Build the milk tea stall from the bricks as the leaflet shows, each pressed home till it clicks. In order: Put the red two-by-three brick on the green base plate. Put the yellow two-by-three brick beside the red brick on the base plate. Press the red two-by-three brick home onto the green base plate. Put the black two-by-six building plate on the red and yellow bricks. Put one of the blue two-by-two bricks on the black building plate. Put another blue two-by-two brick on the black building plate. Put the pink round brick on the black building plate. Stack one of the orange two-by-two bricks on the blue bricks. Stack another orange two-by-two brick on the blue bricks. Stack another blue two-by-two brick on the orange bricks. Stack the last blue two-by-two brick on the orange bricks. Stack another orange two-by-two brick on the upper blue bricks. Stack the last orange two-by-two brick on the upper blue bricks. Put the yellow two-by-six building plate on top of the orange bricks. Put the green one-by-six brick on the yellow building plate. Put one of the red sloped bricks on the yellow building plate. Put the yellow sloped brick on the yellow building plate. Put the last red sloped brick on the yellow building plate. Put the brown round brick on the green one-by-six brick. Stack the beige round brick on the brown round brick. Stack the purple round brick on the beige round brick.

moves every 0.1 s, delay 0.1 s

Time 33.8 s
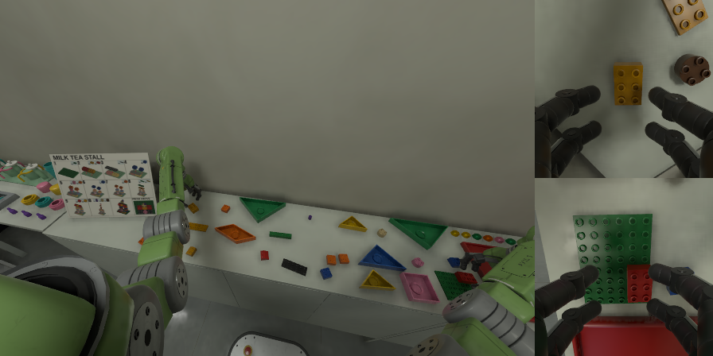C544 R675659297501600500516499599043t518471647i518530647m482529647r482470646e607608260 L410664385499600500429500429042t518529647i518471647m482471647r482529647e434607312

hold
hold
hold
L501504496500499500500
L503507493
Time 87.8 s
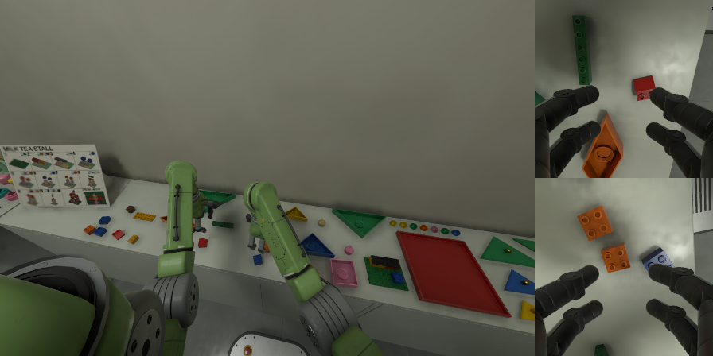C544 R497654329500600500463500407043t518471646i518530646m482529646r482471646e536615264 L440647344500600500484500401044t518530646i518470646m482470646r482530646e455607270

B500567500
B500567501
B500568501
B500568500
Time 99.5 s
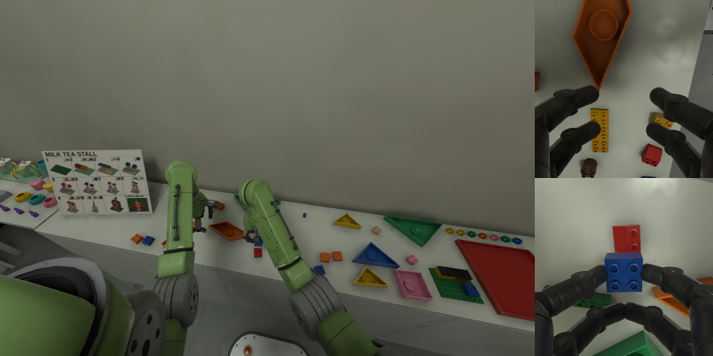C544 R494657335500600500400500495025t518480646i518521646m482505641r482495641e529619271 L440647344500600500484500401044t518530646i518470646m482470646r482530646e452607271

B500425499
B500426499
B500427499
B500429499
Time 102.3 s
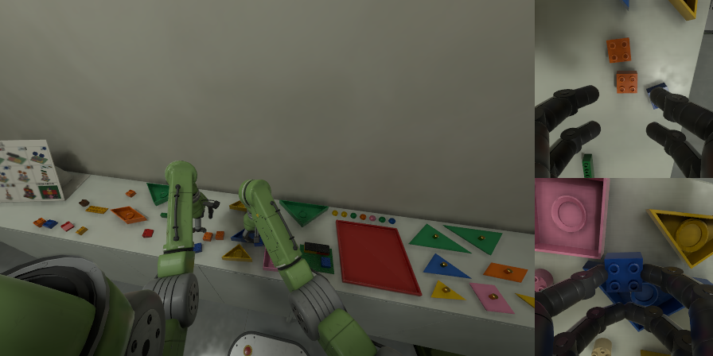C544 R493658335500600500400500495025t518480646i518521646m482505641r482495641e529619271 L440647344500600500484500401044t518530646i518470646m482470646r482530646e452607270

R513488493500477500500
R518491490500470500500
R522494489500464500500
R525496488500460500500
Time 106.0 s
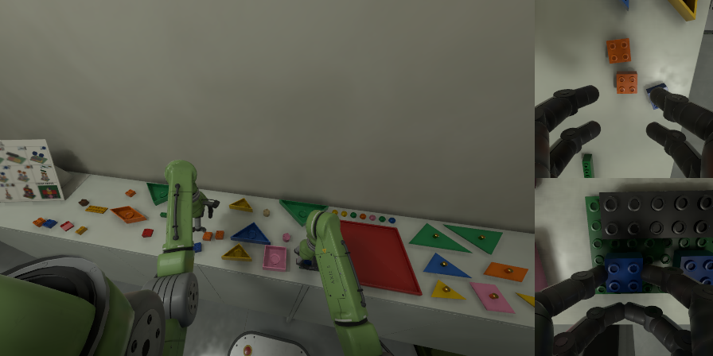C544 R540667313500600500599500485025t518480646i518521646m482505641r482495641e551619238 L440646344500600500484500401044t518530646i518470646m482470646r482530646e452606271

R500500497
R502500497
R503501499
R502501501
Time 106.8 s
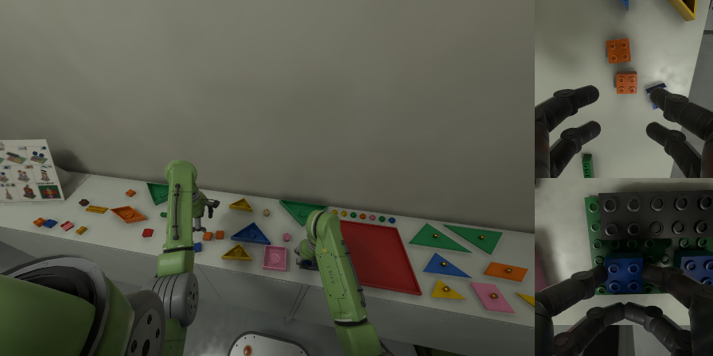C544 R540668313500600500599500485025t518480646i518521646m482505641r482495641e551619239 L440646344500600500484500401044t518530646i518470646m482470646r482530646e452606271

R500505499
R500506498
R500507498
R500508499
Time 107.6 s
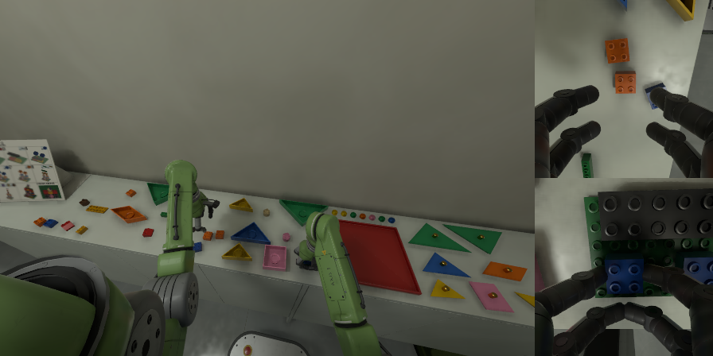C544 R540669314500600501599500484025t518481646i518521646m482505641r482495641e551620239 L440646344500600500484500401044t518530646i518470646m482470646r482530646e452606272

R500505499t500521491i500468486m500482490r500517490 L510502501500504500500
R500500499t500507498i500488497m500494497r500506497 L521504502500508500500t500496499i500505499m500505499r500495499
R500500499t500499500i500500501m500501500r500499500 L534506502500514500500t500499500i500501500m500501500r500499500
Rt500499500i500501500r500499500 L544507501500519500500t500497500i500504500m500504500r500495500
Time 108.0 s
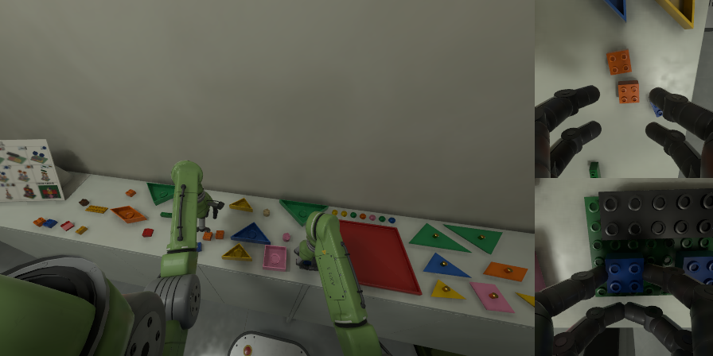C544 R540668313500600500599500484026t518480646i518522646m482506642r482494641e551619238 L446647344500600500476500403041t518528646i518472646m482472646r482528646e453607271

Rt500498500i500501500m500501500r500499500 L552508500500523500500t500501501i500498501m500498501r500502501
Rt500498500i500501500m500502500r500498500 L556509501500526500500
Rt500494500i500505500m500508501r500492501 L558510501500527500500
R500499499t500491500i500509500m500517503r500483503 L559510501500527499500i500499500
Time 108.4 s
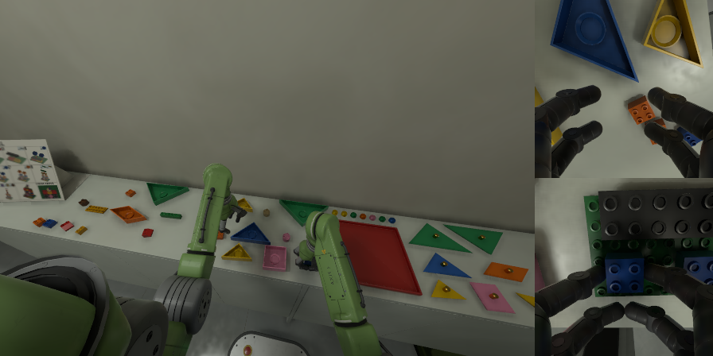C544 R540669313500600500599500485031t518477646i518524646m482508642r482492642e551619238 L468651345499600500444500417041t518528647i518471647m482472647r482528647e457609271

R500496499t500493500i500510500m500518504r500482504 L558510501500527499500
R501493499t500497500i500507500m500514503r500486503 L558510502500527499500
R501487499i500499500m500508502r500492502 L558510502500527499500
R503483500500501500500m500504501r500495501 L558509501500526499500
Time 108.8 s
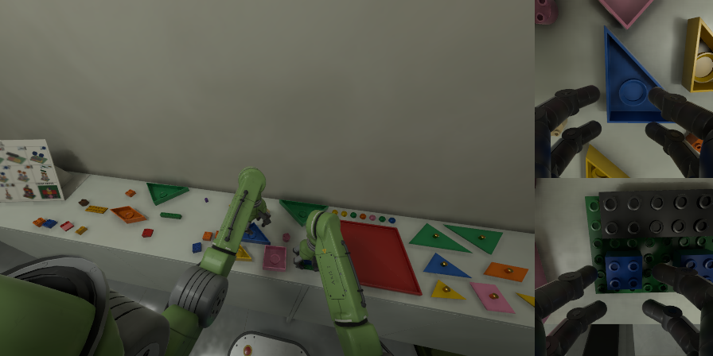C544 R540667313500600500599500485047t518470646i518533646m482526646r482474645e551619238 L492656345499600500416499445042t518529647i518471647m482471647r482529647e465611275

R517480503500505500500 L553508501500524499500
R535479507500510500500 L546507501501521499500
R548477510500514500500m500501500 L536506501501517499500
R553477510500515500500 L527504500500513499500
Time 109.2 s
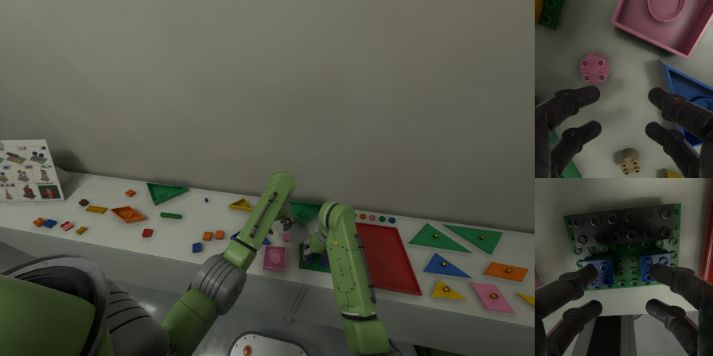C544 R550658315500600500597500475044t518470646i518530646m482528646r482471646e551615240 L514660346499600500403499476042t518529647i518471647m482471647r482529647e474612281

R556480507500516500500 L518502500500508499500
R557485503500517499500 L510501500501504499500
R559493496499517499500 L504501500
R558500491500516499500e514510510 Le503512504
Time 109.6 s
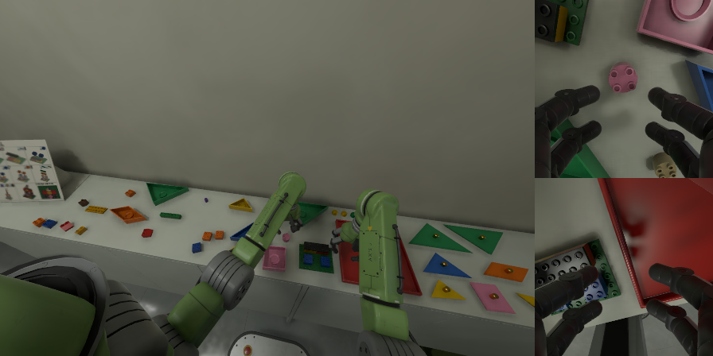C544 R574651318499600500588501452044t518470646i518530646m482529646r482471646e555609245 L521661346499600500401499486042t518529647i518471647m482471647r482529647e478612283

R554505488500515499500 L500499499
R548507488500513499500
R537506489500510499500
R526504491500507498500
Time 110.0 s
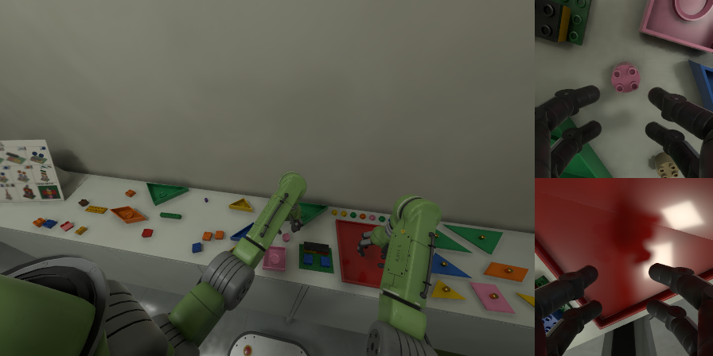C544 R596653313498600500576501435044t518470646i518530646m482529646r482471646e561612248 L521661346500600500401500486042t518529647i518471647m482471647r482529647e478613283

R513502495
hold
Le502508504
Le502508504
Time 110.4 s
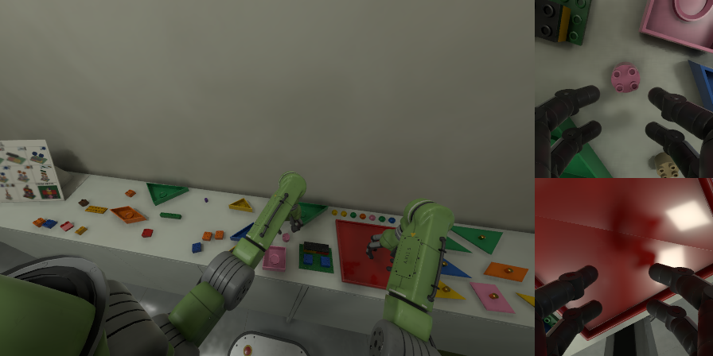C544 R601654311500600500573500432044t518470646i518530646m482529646r482471646e563613248 L521661346500600500401500486042t518529647i518471647m482471647r482529647e478613283

R499499499500500500500
hold
L499500499
L499505497
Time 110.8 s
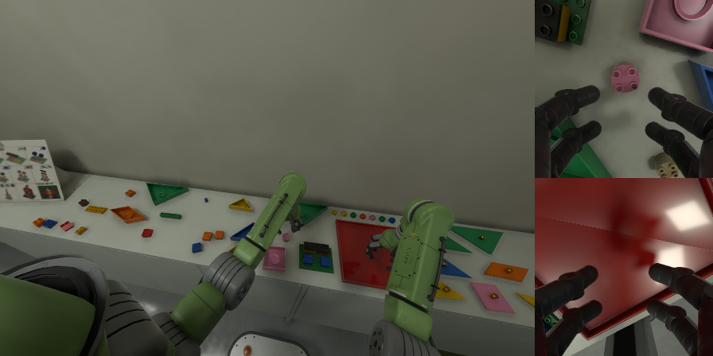C544 R601654311499600500573500432044t518470646i518530646m482529646r482471646e563613248 L521661346500600500401500486042t518529647i518471647m482471647r482529647e478614283

L498511495
L498515496
L499515498
L499512499
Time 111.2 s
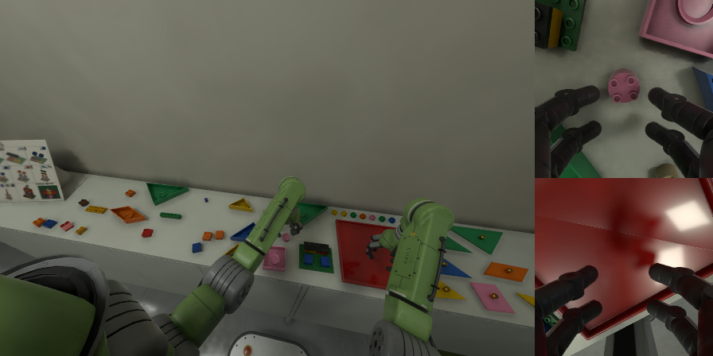C544 R601654311500600500573500432044t518470646i518530646m482529646r482471646e563613248 L521666345500600500401500486042t518529647i518471647m482471647r482529647e478617282

L499508499
L499505499
L499504499
hold
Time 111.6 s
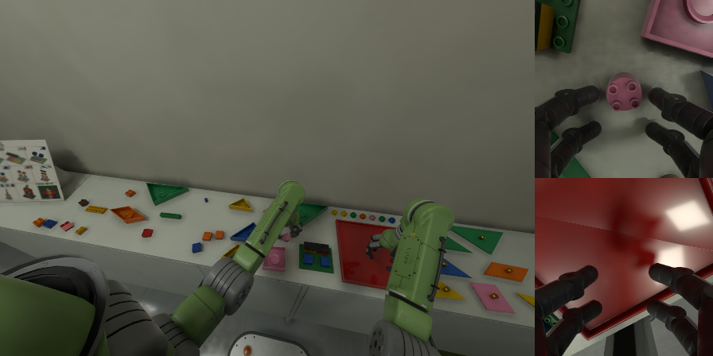C544 R601654311500600500573500432044t518470646i518530646m482529646r482471646e563613248 L521669345500600500401500486042t518529647i518471647m482471647r482529647e478618282

hold
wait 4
L498499499
hold
hold
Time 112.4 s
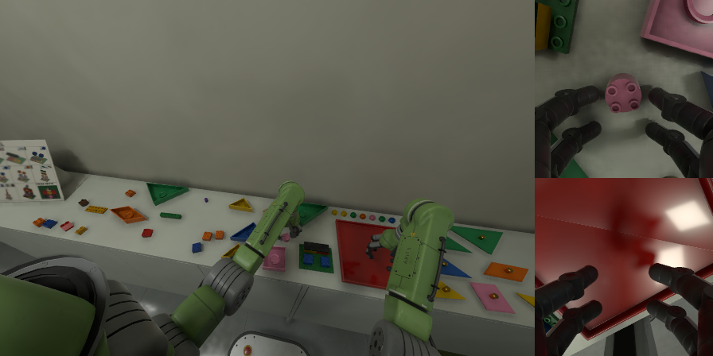C544 R601654311500600500573500432044t518470646i518530646m482529646r482471646e563613248 L520670345500600500401500486042t518529647i518471647m482471647r482529647e477619282

hold
Lt500494500i500506500m500506500r500494500
Lt500488500i500511500m500511500r500488500
Lt500487500i500512500m500512500r500487500
Lt500494500i500507500m500505500r500494500
Lt500500499i500500499m500505500r500495500
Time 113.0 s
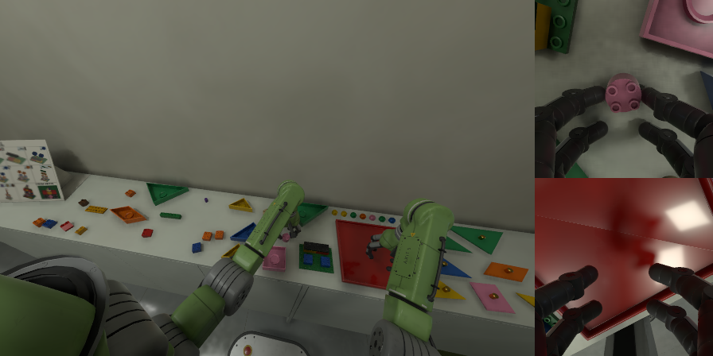C544 R601654311500600500573500432044t518470646i518530646m482529646r482471646e563613248 L520670345500600500401500486028t518521648i518477647m482479647r482520647e477619282

Lt500491496i500511496m500507497r500492497
Lt500481492i500525490m500520491r500479490
Lt500473488i500535483m500529484r500470483
Lt500474488i500538482m500526486r500475485
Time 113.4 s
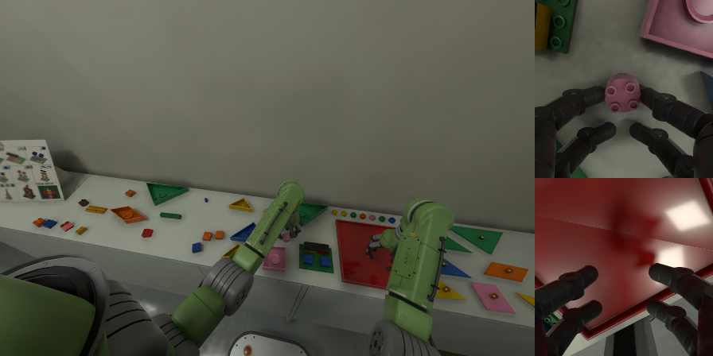C544 R601654311500600500573500432044t518470646i518530646m482529646r482471646e563613248 L520670345500600500401500486027t518519647i518477647m482489644r482510644e477619282

Li500537482m500519490r500482490
Lt501477489i500535484m500517491r500484491
Lt501477490i500534485m500516492r500484492
L499498499t500478490i500533485m500515492r500485492
L499496499t500479491i500532486m500514493r500486493
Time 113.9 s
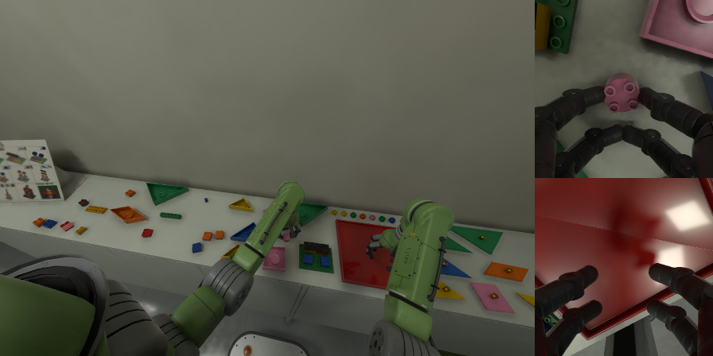C544 R601654311500600500573500432044t518470646i518530646m482529646r482471646e563613248 L520670345500600500401500486026t519518646i518477647m482494642r482505641e477619282

L499491499
L499486499r500487493
L500481499i500531487m500513493e502494504
L500477499499500500500t500480492m500513494e503491504
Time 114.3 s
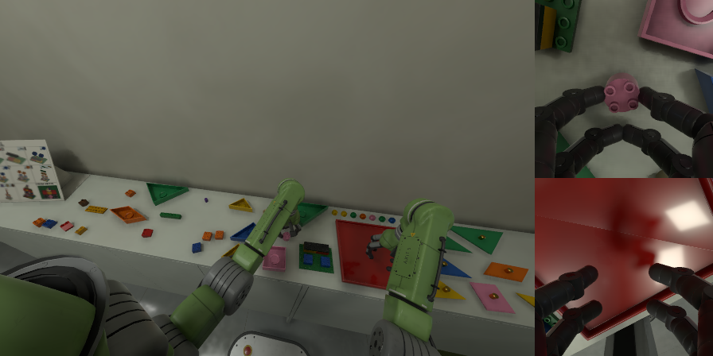C544 R601654311500600500573500432044t518470646i518530646m482529646r482471646e563613248 L520666345500600501401500486026t519518647i518477647m482494642r482505642e477617282

L499477500r500487494e503490505
L499482500i500530488r500488494
L499489499m500512494
hold
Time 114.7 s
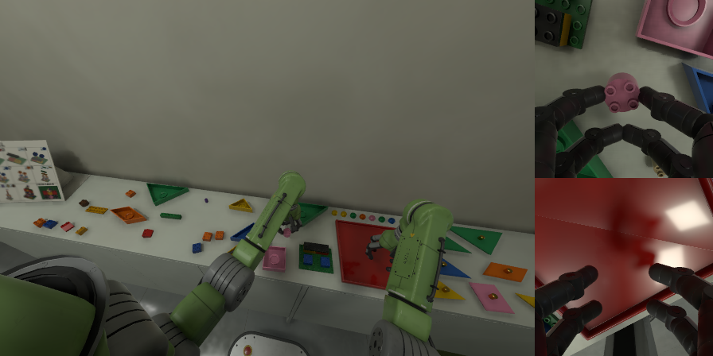C544 R601655311500600500573500432044t518470646i518530646m482529646r482471646e563613248 L520659345500600500401500486026t519519647i518477647m482494642r482505642e478614283

Lt500481492i501529488m500511494r500489494
hold
Li501528489m500511495r500489495
L504499497500502500500t500474488i501538481m500520488r500480488
L513498494500506500500t500471486i501542478m500523485r500477485
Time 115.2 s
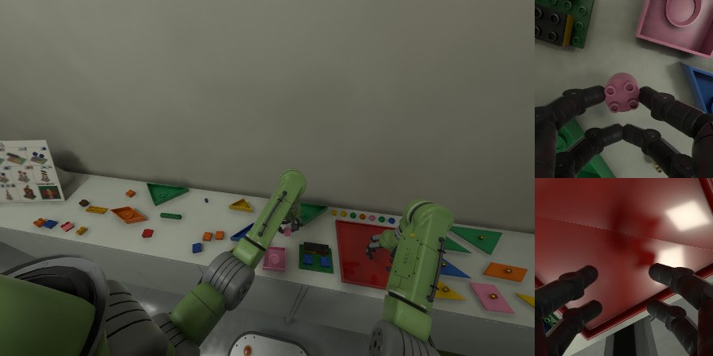C544 R601655311500600500573500432044t518470646i518530646m482529646r482471646e563613248 L521657345500600500401500486026t519519647i518477647m482494642r482505642e478614283

L525497489500512500500i501543477m500524485r500476485
L537496484500518500500t500471485i501543477m500524485r500476485
L542497481500522499500i501543477
L543498482500523499500i501542477
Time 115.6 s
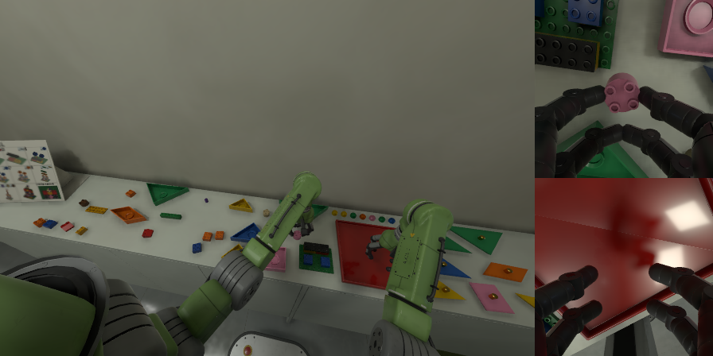C544 R601655311500600500573500432044t518470646i518530646m482529646r482471646e563613248 L533656340499600500400499507025t519518647i518478647m482494642r482504641e484612283

L538501484500520499500
L530501487500516499500
L521500490500511499500
L513500493501507499500
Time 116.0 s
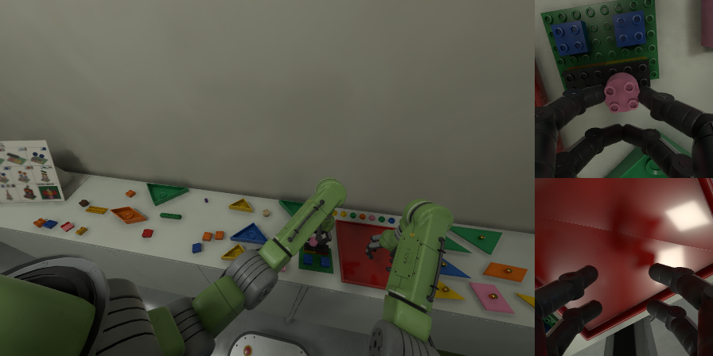C544 R601655311500600500573500432044t518470646i518530646m482529646r482471646e562613248 L548657334499600499406500533025t519518647i518477647m482494642r482504641e492611283

L506500495
L502499498
Li501542477
Li501542477
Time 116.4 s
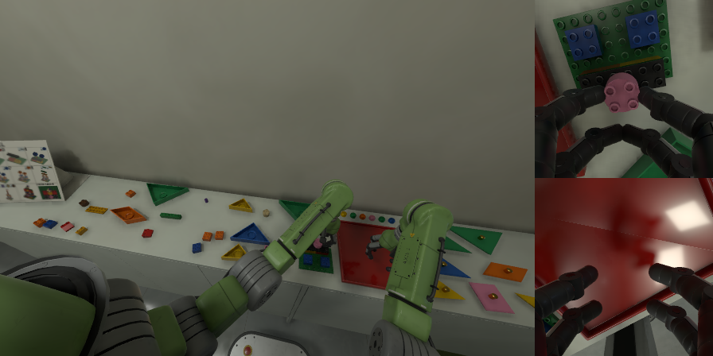C544 R601655311500600500573500432044t518470646i518530646m482529646r482471646e563613248 L551657333500600500407500537025t519518647i518477647m482494642r482504641e494611283

Li501542477
L499502499i501542477
L499506499499500500500i502542477
L498509499i502542477
L498509499i502542477
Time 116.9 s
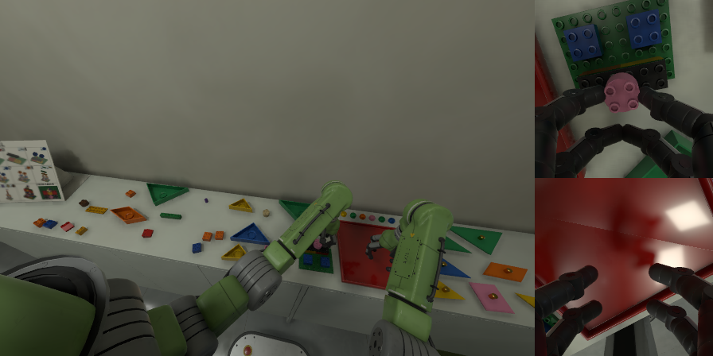C544 R601655311500600500573500432044t518470646i518530646m482529646r482471646e563613248 L551659333500600499407500537025t519518647i518477647m482494642r482504641e494611283

L499507499i502542477
L499505499i502542477
L499502499i502542477
L500500499i502542477
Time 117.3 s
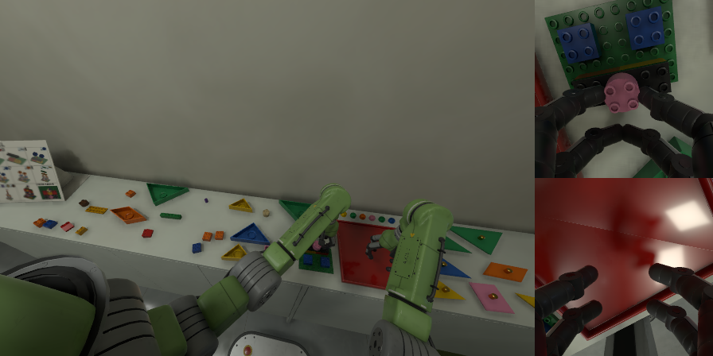C544 R601655311500600500573500432044t518470646i518530646m482529646r482471646e563613248 L551662332500600499407500537025t519518646i518477647m482494642r482504641e494613283

Li502542477
L499500500i502542477
L498500501i502542477
L497500500i502542477
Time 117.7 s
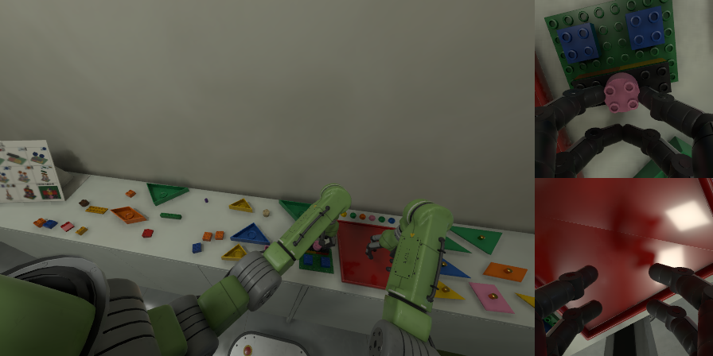C544 R601655311500600500573500432044t518470646i518530646m482529646r482471646e563613248 L551662333500600499407500537025t519518646i518477647m482494642r482504641e494613283

L497500498t499471486i502542477
L498500497i502542477
L499501497i502542477
L500501499t500471486i502542477
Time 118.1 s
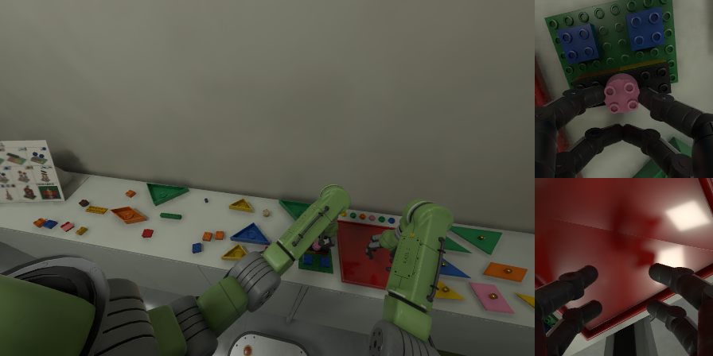C544 R601655311500600500573500432044t518470646i518530646m482529646r482471646e563613248 L551662332500600499407500537025t518518647i518477647m482494642r482504641e493613283

L500503500i502542477
L499505500i502542477
L499506499i502542477
R499500500 L499508499i502542477
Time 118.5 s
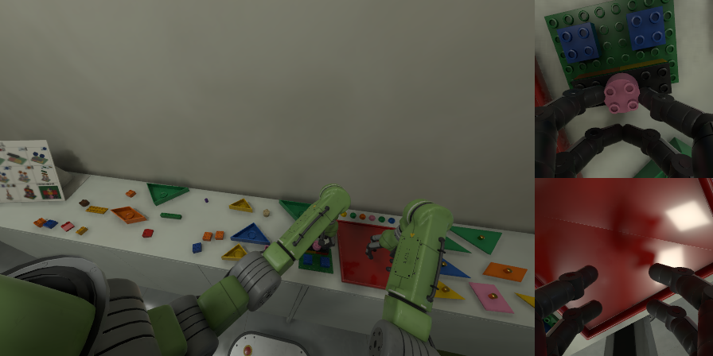C544 R601655312500600500573500432044t518470646i518530646m482529646r482471646e563613248 L551662333500600499407500537025t518518647i518477646m482494642r482504641e494613283

L499508499i502542477
L499509499i502542478
L499510499i502542478
Lt500470485
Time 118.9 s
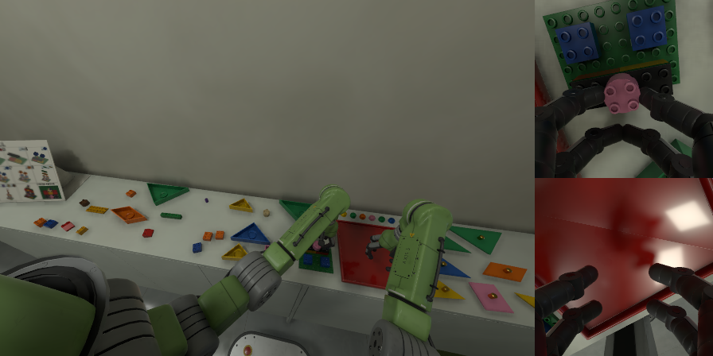C544 R601655312500600500573500432044t518470646i518530646m482529646r482471646e563614249 L552663333500600499407500537025t518518646i518478646m482494642r482504641e494613284

hold
hold
L499504499t500484494i500523492m500513493r500487493
L499500499t499500500i500501500m500501500r500499500
L499500499t500501500i500499500m500499500r500501500
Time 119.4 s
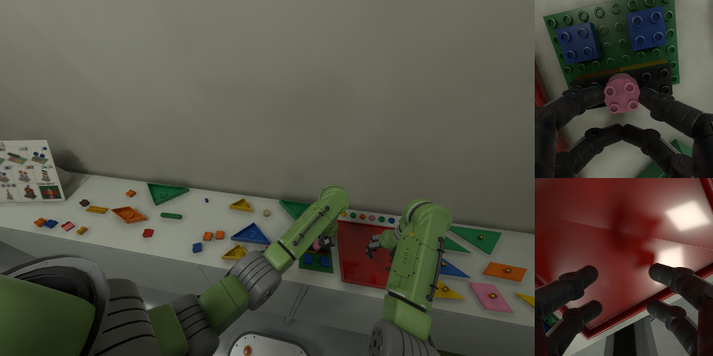C544 R601655312500600500573500432044t518470646i518530646m482529646r482471646e563614249 L551663333500600499407500537026t518518647i518477646m482494642r482504642e494613284

L499500499t500502500i500499500m500499500r500501500
Lt500501500i500499500m500499500r500501500
Lt500502500i500498500m500498500r500502500
Lt500508500i500492500m500486502r500515502
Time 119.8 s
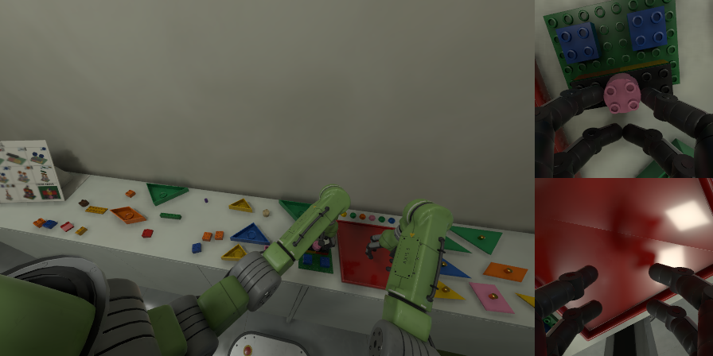C544 R601655311499600500573500432044t518470646i518530646m482529646r482471646e563613248 L551663333500600499407500537031t518521647i518475647m482492643r482507642e494613283

Lt501510499i500491500m500483503r500519503
L499496499t501506500i500494500m500484503r500518503
L499492499i500499500m500490502r500511502
L499486499t500499500i500503500m500494501r500506501
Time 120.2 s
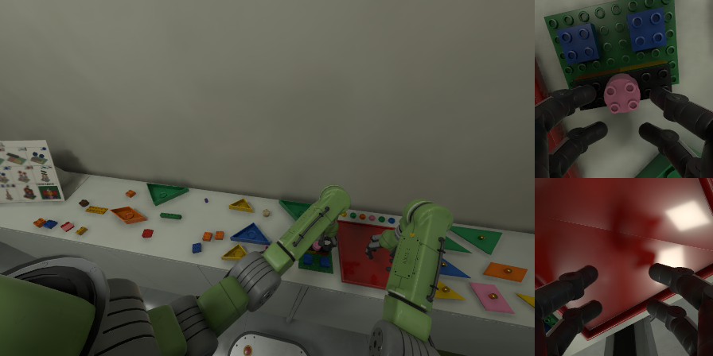C544 R601655311500600500573500432044t518470646i518530646m482529646r482471646e563613248 L551662332500600499407500537047t519530647i518467647m482476646r482524645e494613283

L496483500500501500500i500504500r500503501e500495502
L480484502500507500500e491501500
L463487504500514500500
L451490505500519500500r500501500
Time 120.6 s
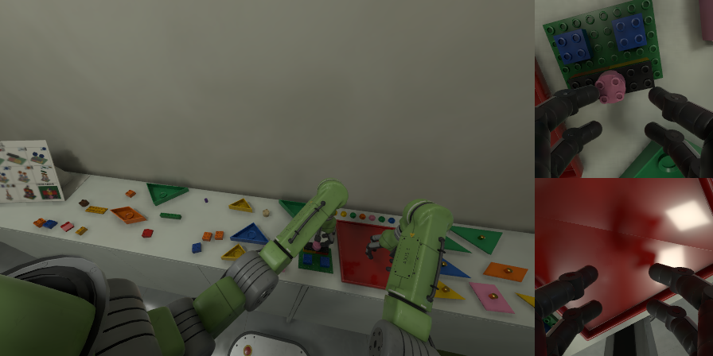C544 R601655311499600500573500432044t518470646i518530646m482529646r482471646e562614248 L546656333500600500410500544043t519529646i518471647m482472646r482528646e492612283

L445492505500522500500
L442495506500523501500
L442499506500523501500
L442502507499523501500
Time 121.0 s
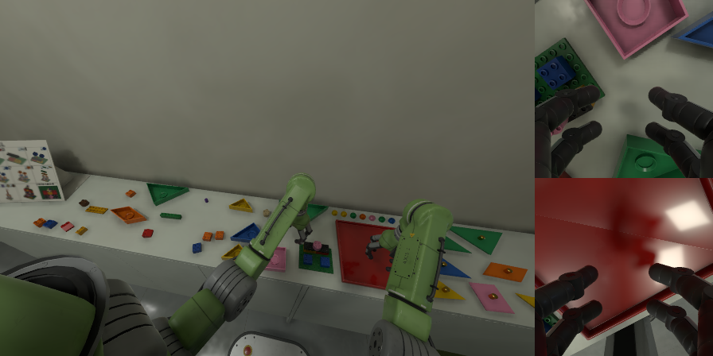C544 R601655311499600500573500432044t518470646i518530646m482529646r482471646e563613248 L524653336501600500428500569042t519529646i518471647m482472646r482529646e480615279

L442503507499523501500
L442504506500523501500
L442504506500524501500
L442505506500524501500
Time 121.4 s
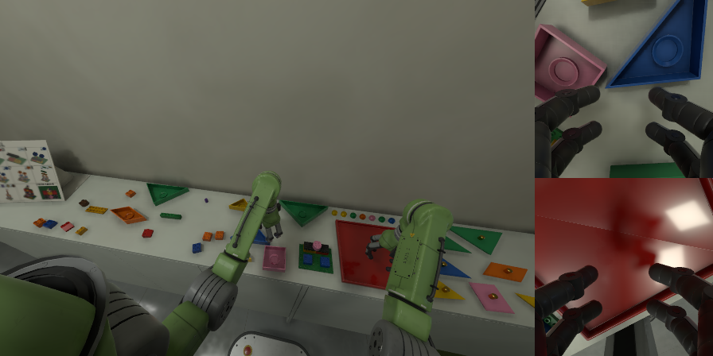C544 R601655311499600500573500432044t518470646i518530646m482529646r482471646e563614248 L499654339501600500455500589042t519529646i518471647m482472646r482529646e469619275

L442505506500523501500
L443507505500523501500
L444508506500523501500
L449509505500521501500
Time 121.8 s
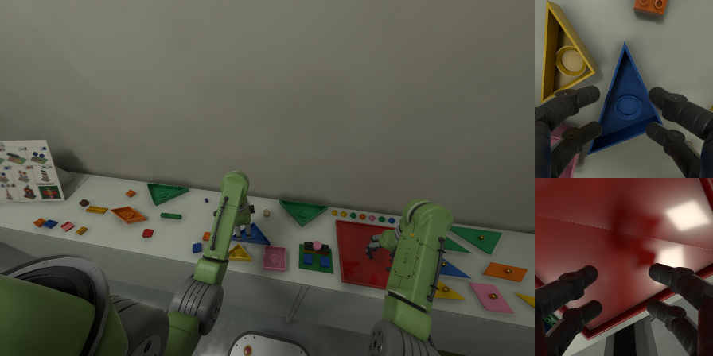C544 R601655312499600500573500432044t518470646i518530646m482529646r482471646e563614248 L476657342501600500488501599042t519529646i518471647m482472646r482529646e461622272

L456508505500518501500
L465507503500514501500
L474505502501511501500
L482503501501507501500
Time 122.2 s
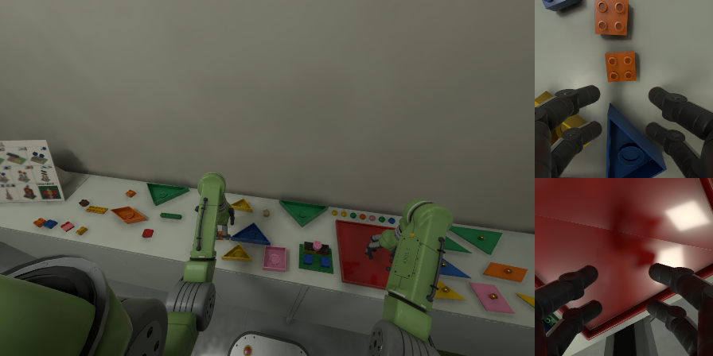C544 R601655311500600500573500432044t518470646i518530646m482529646r482471646e563614248 L459660344501600499512501599042t519529646i518471647m482472646r482529646e456625273

L489502500
L495501500500501501500
hold
hold
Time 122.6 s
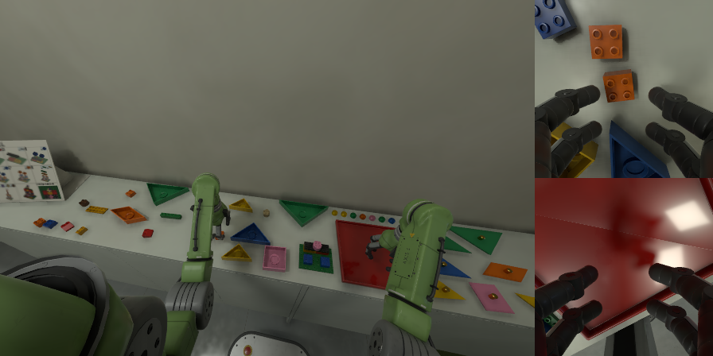C544 R601655312500600500573500432044t518470646i518530646m482529646r482471646e563614248 L454661345500600499517501598042t519529646i518471647m482472646r482529646e455626273

hold
hold
L501503498500496499500
L502506497500491499500e500500496
Re500500500 L502507496501489500500e501498493
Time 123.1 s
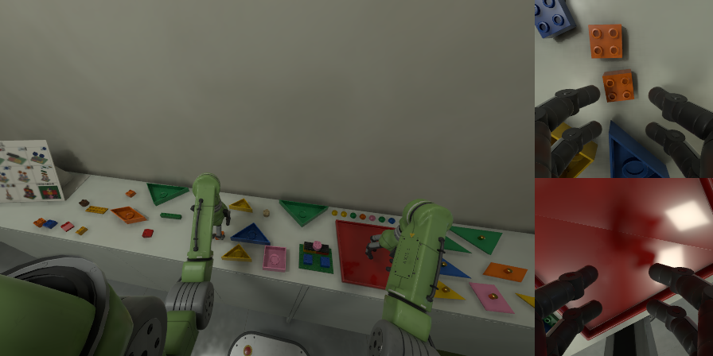C544 R601655312500600500573500432044t518470646i518530646m482529646r482471646e563614248 L455662345500600499515501599042t519529646i518471647m482472646r482529646e455627273

L503508496501490500500
L502511497
L500512499500498500500
L499511500
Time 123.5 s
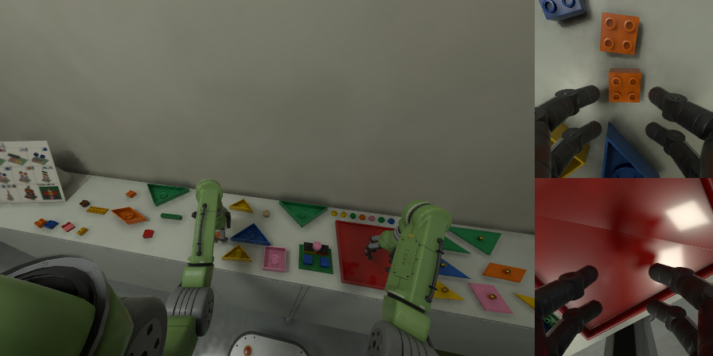C544 R601656312500600500573500432044t518470646i518530646m482529646r482471646e563615248 L456667344500600500502500600042t519529646i518471647m482472646r482529646e455628271

L500509499
L500506499
L500503499
hold
